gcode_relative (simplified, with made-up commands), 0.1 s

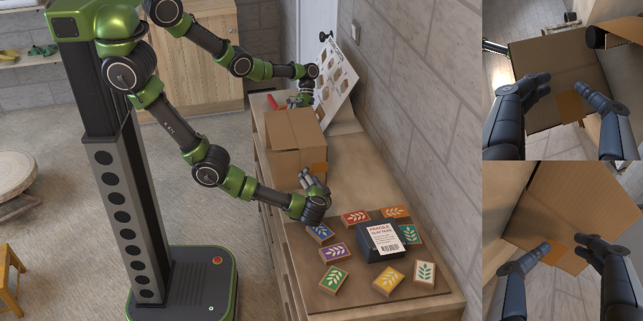R 576 -53 93, -19 98 2, -66 -14 74, 36, tips 0 -27 146, 12 26 146, -12 26 146. L 525 292 101, -40 -89 -20, 35 5 -93, 36, tips 0 27 145, 12 -26 146, -12 -26 147. Base. Camera 503 -1363 1193, -10 78 -61, 99 6 -8

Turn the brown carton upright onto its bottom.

T1 G91 G1 X0.2 Y0.1 Z0.3 A0.1 B-0.2 C-0.2 S35.5
T2 G91 G1 X-1.4 Y-0.7 Z-1.2 A-1.2 B-1.1 C-0.9 S36.0
